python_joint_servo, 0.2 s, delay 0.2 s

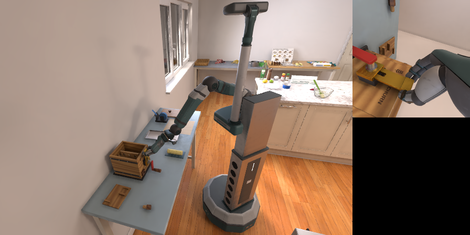R joints -92 57 84 -29 -70, 62 760 189, 54 67 -50, -77 64 2, 29, tips 16 24 124, 21 68 126, 5 68 125. Torso joints 808. Base. Camera -763 887 908, 79 -33 -51, -41 -91 -4
arm.servo_j([-1.602, 1.003, 1.474, -0.502, -1.220])
arm.gripper.move(0.029)
arm.move_thumb(0.016, 0.024, 0.124)
arm.move_index(0.021, 0.068, 0.126)
arm.move_middle(0.005, 0.068, 0.125)
torso.move(0.808)
base.move(0.000, 0.000, 0.000)

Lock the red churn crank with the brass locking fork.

arm.servo_j([-1.606, 1.022, 1.472, -0.521, -1.220])
arm.gripper.move(0.015)
arm.move_thumb(0.016, 0.037, 0.121)
arm.move_index(0.021, 0.060, 0.123)
arm.move_middle(0.005, 0.064, 0.124)
